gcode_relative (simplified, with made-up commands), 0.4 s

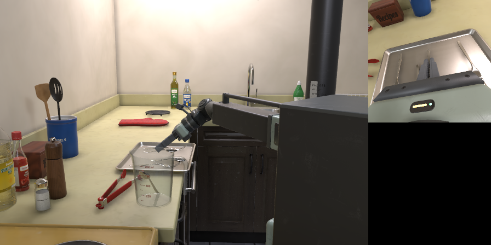R 164 932 44, -52 57 -64, 74 68 0, 5. Camera -654 -128 410, 66 73 -19, 74 -67 0

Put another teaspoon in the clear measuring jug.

G91 G1 X0.1 Y-0.3 Z41.2 A0.0 B0.0 C0.0 S0.1
